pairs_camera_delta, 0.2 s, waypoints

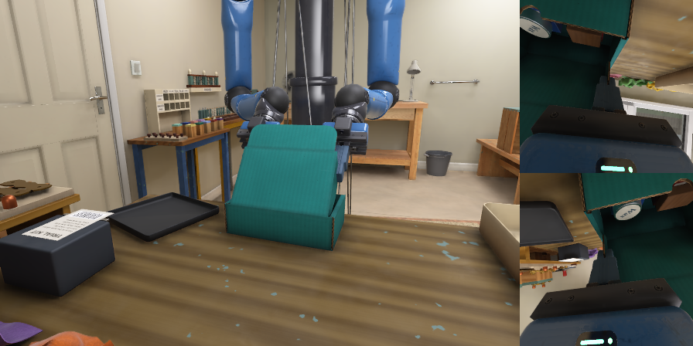R -27 -14 697, -30 77 -56, 92 7 -38, 2. L 152 1 623, -29 77 -56, 92 8 -37, 2. Base. Camera 288, -2 -97 -26

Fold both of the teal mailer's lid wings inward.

R: position x=-3 y=-4 z=-4 rotation rx=+3.2 ry=-1.3 rz=-1.1 grip=+18 | L: position x=+0 y=-4 z=-6 rotation rx=+2.7 ry=+1.3 rz=-1.9 grip=+18 | base forward=+0 left=+0 turn_left=+0.0
